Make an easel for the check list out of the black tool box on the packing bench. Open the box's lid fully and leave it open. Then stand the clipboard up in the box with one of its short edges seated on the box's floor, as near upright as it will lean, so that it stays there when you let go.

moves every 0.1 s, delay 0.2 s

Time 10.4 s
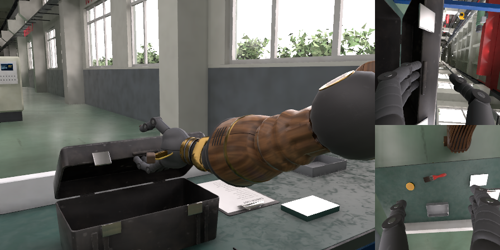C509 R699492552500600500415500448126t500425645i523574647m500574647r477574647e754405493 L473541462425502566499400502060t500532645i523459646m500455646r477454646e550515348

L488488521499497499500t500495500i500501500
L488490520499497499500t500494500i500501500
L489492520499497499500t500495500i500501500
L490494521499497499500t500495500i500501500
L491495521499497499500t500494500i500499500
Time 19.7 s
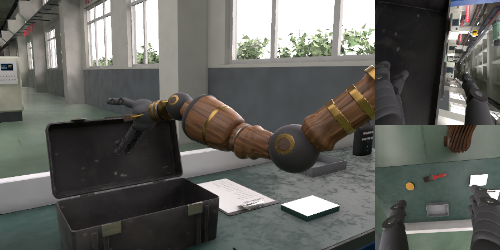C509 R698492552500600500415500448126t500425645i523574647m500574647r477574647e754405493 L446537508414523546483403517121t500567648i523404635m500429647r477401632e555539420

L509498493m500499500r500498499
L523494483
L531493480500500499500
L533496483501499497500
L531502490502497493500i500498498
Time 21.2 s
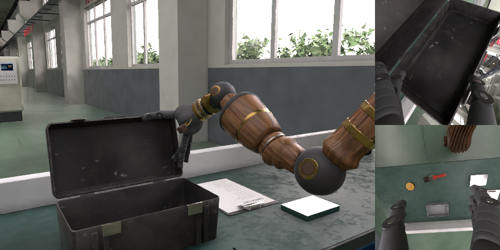C509 R699492552500600500415500448126t500425645i523574647m500574647r477574647e754405493 L484552507427561532437423503126t500576645i523399631m500426647r477397629e570550423

L529519509500493484500
L529519509500493484500
L530520510500492484500
L531521510499491484500
L533522511498491484500
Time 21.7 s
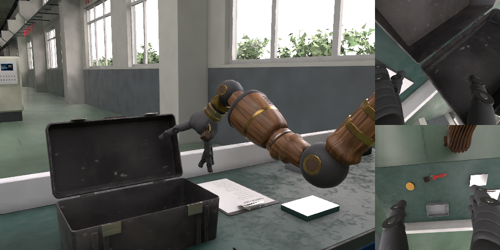C509 R699492553500600500415500448126t500425645i523574647m500574647r477574647e754405493 L500563512446580524416446491126t500576645i523399631m500426647r477397629e576550433

R500500499 L534523512498491484500
L536524513497491485500
L537525515496490486500
L538527517495490486500
L537528519495490486500
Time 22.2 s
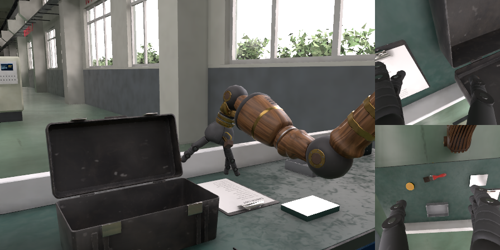C509 R699491552500600500415500447126t500425645i523574647m500574647r477574647e754405493 L520577518468594513407471476126t500576645i523399631m500426647r477397629e583547443

L537529518495490487500
L538529515495490487500
L539528513495490488500
R500499498 L539528511496490489500
L539527511496490490500
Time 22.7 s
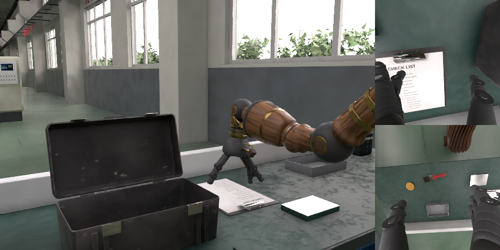C509 R699492553500600500415500448126t500425645i523574647m500574647r477574647e754405493 L541593527492600499409492460126t500576645i523399631m500426647r477397629e589540454

L527519508497493494500
L511507504
hold
hold
hold
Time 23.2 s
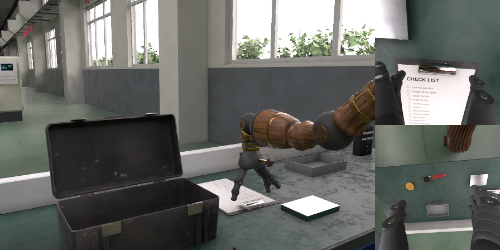C509 R699492553500600500415500448126t500425645i523574647m500574647r477574647e754405493 L555603532503600493414499449126t500576645i523399631m500426647r477397629e591537459

hold
L500509500t500494500i500498498m500505500
L500517499
L500517499t500495500m500505500
L499514500t500496500m500504500
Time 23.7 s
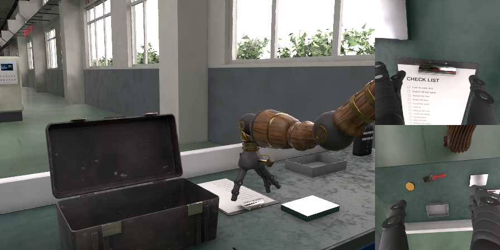C509 R699492553500600500415500448126t500425645i523574647m500574647r477574647e754405493 L555606532504600493414500449126t500573645i523399631m500429647r477397629e590536459

L499511499t500496500m500504500
L500508499m500504500
Lt500497500m500504500
L500503499t500497500m500505500
Lt500496500m500505500
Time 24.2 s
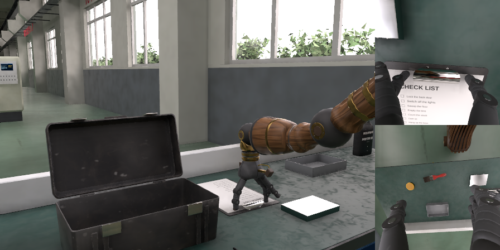C509 R699491552500600500415500448126t500425645i523574647m500574647r477574647e754405493 L555611531504600494414500449115t500567645i523400631m500435647r477397629e589535460

Lm500506500
Lt500495500m500507501
Lm500508501
Lt500495500m500508501
Lm500508501
L500502499t500496501m500508501
Lt500501501m500508501
L500502499m500508501
Lm500508501
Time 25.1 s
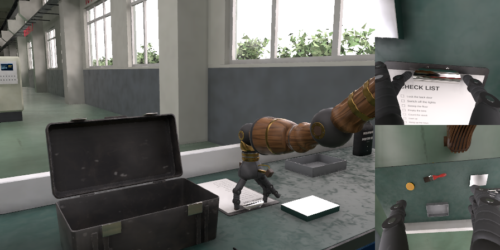C509 R699492552500600500415500448126t500425645i523574647m500574647r477574647e754405493 L555611532504600494414500449105t500563645i523400631m500441645r477397629e589535460

Lm500508501
hold
Lm500508501
hold
hold
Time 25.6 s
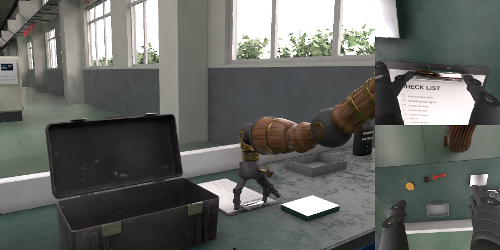C509 R699492552500600500415500448126t500425645i523574647m500574647r477574647e754405493 L555611532504600494414500450103t500565645i523400631m500444646r477397629e590535460

R499500501 L499502498m500507501
Lt500492501i500498498m500511501
R499500500 Lt500477502i500501500m500532499r500503502
Lt500464500i500504503m500550491r500506505
L499502498t500462498i500506504m500554487r500506505
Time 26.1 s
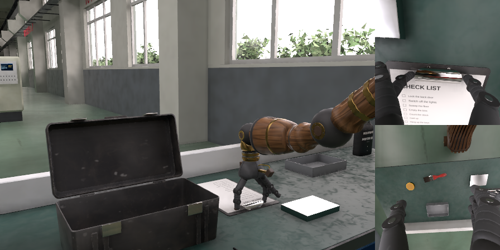C509 R699492553500600500415500448126t500425645i523574647m500574647r477574647e754405493 L555611532504600494414500449095t500561645i523401632m500448646r477398630e590535460

L499501498t500462497i500505504m500556485r500506505
Li500503502r500506505
L500500499r500507505
Li500501500r500507505
Li500503502
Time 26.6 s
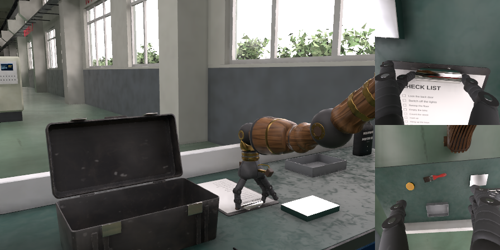C509 R699492553500600500415500448126t500425645i523574647m500574647r477574647e754405493 L555611532504600494414500449093t500559645i523410639m500448646r477407637e590535460

Li500505503r500504502
hold
L501500500499499500500
L502496501499496499500i500502501r500504502
L504491503498493499500i500502501r500505503
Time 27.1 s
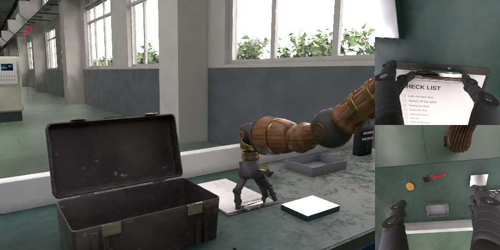C509 R699492552500600500415500448126t500425645i523574647m500574647r477574647e754405493 L555611532504600493414500449093t500559645i523415642m500448646r477414641e589535460

L505487506498491499500
R500499499 L507485505498489498500
L509481506497487498500i500502501
L509479509497485498500
L510479510497484497500
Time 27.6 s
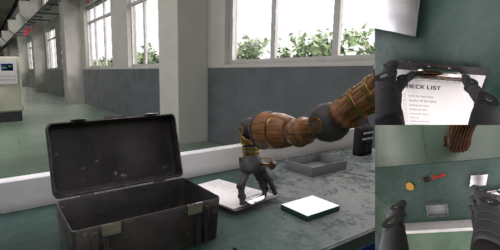C509 R699491552500600500415500447126t500425645i523574647m500574647r477574647e754405493 L558605534509599490425500434093t500559645i523417643m500448646r477419644e589530463

L510479510496483496500
L510477509497482496500
L510476508497482496500
L510477506497483496500
L509476507498483496500
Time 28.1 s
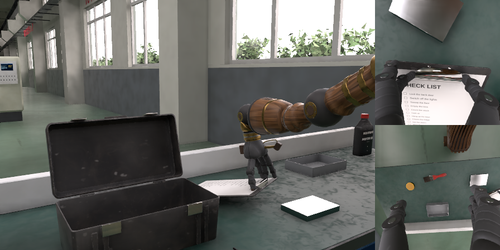C509 R699492553500600500415500448126t500425645i523574647m500574647r477574647e754405493 L564593539519597489450500413093t500559645i523418644m500448646r477419644e587522468

L510478508499483495500
L510478509499483495500
L509477508498483495500
L507477508499483495500
L502477506500484493500
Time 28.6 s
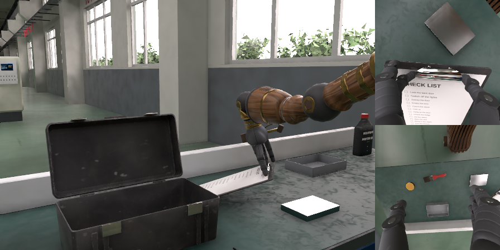C509 R698492553500600500415500448126t500425645i523574647m500574647r477574647e754405493 L570581544531595494481500402093t500559645i523418644m500448646r477419644e587520469

L496477503500486491500
L489476502500487490500
L485476501500487489500
L482476500501487488500
L482476500502487488500
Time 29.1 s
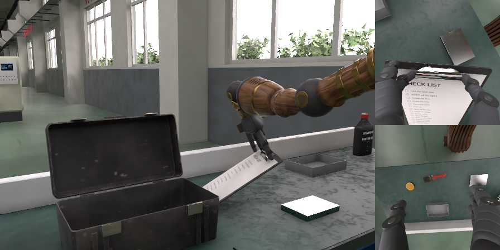C509 R699492553500600500415500448126t500425645i523574647m500574647r477574647e754405493 L567568546548588504509500400093t500559645i523418644m500449646r477419644e580516468

L482476500503487488500
L482476499503487488500
L482476499504488488500
L482476500504488489500
L482476500505487489500
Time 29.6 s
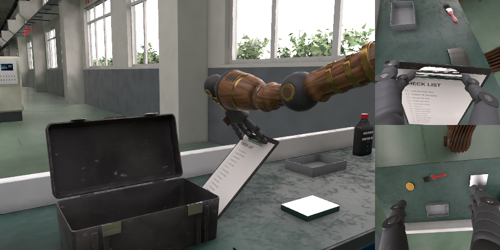C509 R699492553500600500415500448126t500425645i523574647m500574647r477574647e754405493 L557555547564573523533500406093t500559645i523418644m500449646r477419644e569513463

L483476499506487489500
L484475496505487490500
L485474493505487492500
L487473487504486494500
L490471482503486496500
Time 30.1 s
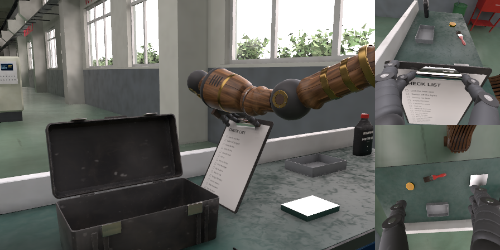C509 R698492553500600500415500448126t500425645i523574647m500574647r477574647e754405493 L548541546568557546556500417093t500559645i523418644m500449646r477419644e562520454

L492468477501486498500
L493466472500485500500
L494464469500484501500
L494462467500483500500
L492462467500483500500
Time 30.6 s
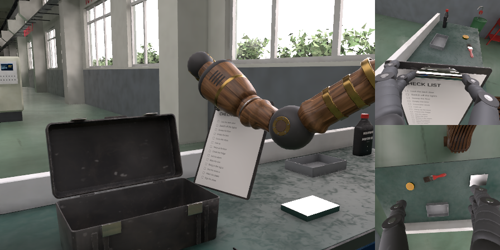C509 R699492553500600500415500448126t500425645i523574647m500574647r477574647e754405493 L543524533552555565578500437093t500559645i523418644m500449646r477419644e558533436

L490466469500483500500
L484472472500483500500
L476479474501483499500
L467487477502483499500
L461494480503483499500
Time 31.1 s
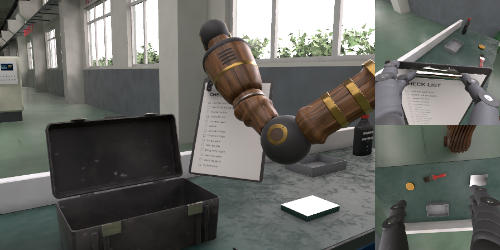C509 R699492553500600500415500448126t500425645i523574647m500574647r477574647e754405493 L534507517528554580595500467093t500559645i523418644m500449646r477419644e548533415

L458497481504483500500
L457498481504483500500
L457498481503483500500
L458498482503482500500
L458497482504482501500
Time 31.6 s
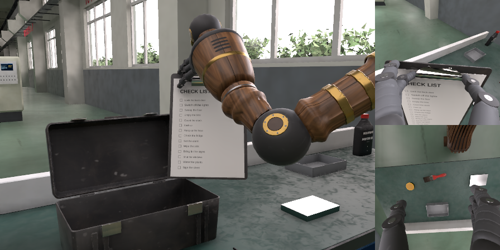C509 R698492552500600500415500448126t500425645i523574647m500574647r477574647e754405493 L510505507500548588600500500093t500559645i523418644m500449646r477419644e541526392

L458497482504482501500
L458498482503482501500
L458498482503483501500
L457497482503483502500
L457498482503482502500
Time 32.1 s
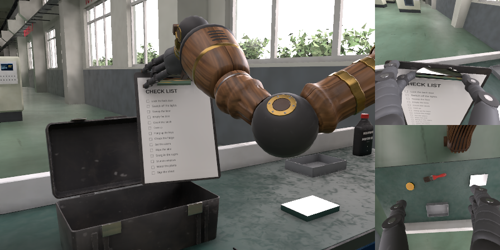C509 R698492552500600500415500448126t500425645i523574647m500574647r477574647e754405493 L486504497470542586594500533093t500559645i523418644m500449646r477419644e538519379

L468498487503486501500
L486498494501493501500
hold
hold
hold
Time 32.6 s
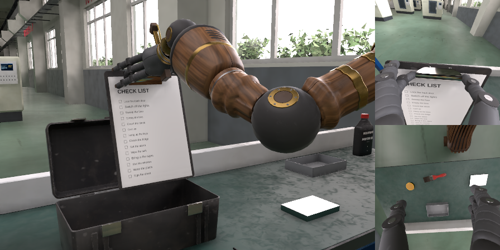C509 R698492552500600500415500448126t500425645i523574647m500574647r477574647e754405493 L472504491453538580586500551093t500559645i523418644m500449646r477419644e538518377

hold
hold
L501498499
hold
hold
hold
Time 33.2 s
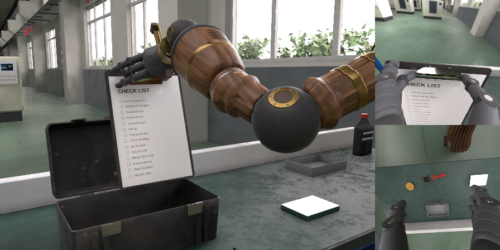C509 R698492553500600500415500448126t500425645i523574647m500574647r477574647e754405493 L472503491453538580586500551093t500559645i523418644m500449646r477419644e538518377

L483506495503500501500
L467513490506500503500
L464519488508500504500
L468522488509499505500
L476526491510499506500
